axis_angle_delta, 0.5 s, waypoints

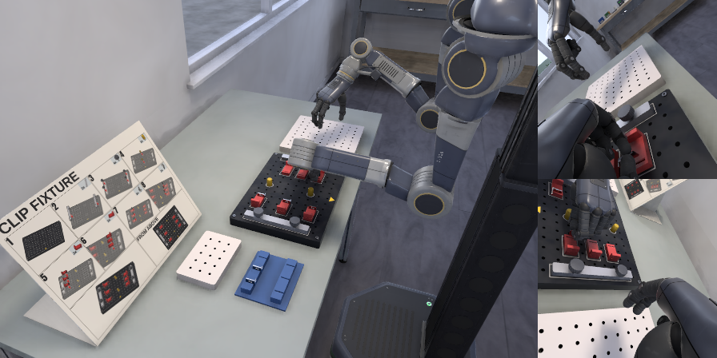R 408 -204 98, 0 0 -100, 62 79 0, 80, tips 15 -1 124, 24 94 125, 6 94 125, -10 40 66, -21 39 59. L 391 11 24, 2 -26 -97, -7 96 -26, 0, tips 18 -38 105, 19 -53 108, 6 -44 68, -10 -41 61, -22 -40 55. Base. Camera 196 962 709, 28 -76 -59, -94 -35 1

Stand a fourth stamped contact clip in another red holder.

right position: 0.0 0.0 0.0; rotation: -0.16 -0.57 0.80 0.1; gripper: 7.9; thumb: 0.0 0.0 0.0; index: 0.0 0.0 0.0; middle: 0.0 0.0 0.0; ring: 0.0 0.0 0.0; little: 0.0 0.0 0.0
left position: -0.1 0.2 -0.6; rotation: 0.43 0.43 0.80 0.1; thumb: -0.1 -0.2 -0.1; index: 0.0 0.1 -0.1; middle: 0.0 0.0 0.0; ring: 0.0 0.0 0.0; little: 0.0 0.0 0.0
base: 0.0 0.0 0.0
